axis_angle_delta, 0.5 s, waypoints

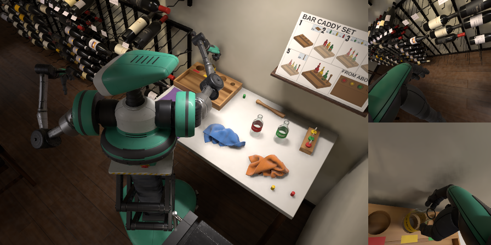R 698 -350 153, 3 -3 -100, 47 -88 4, 38, tips 15 20 124, 23 73 126, 6 74 125, -10 40 65, -21 39 57. L 384 456 203, 0 0 -100, -100 0 0, 96, tips 15 12 123, 21 -106 124, 4 -106 125, -13 -107 122, -28 -104 102. Base. Camera -679 -226 1169, 64 3 -77, 3 -100 -1

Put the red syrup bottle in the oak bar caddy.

right position: -0.1 0.0 3.1; gripper: 3.8; thumb: 0.0 -0.1 0.0; index: 0.0 0.1 0.0; middle: 0.0 0.0 0.0; ring: 0.0 0.0 0.1; little: 0.0 0.0 0.2
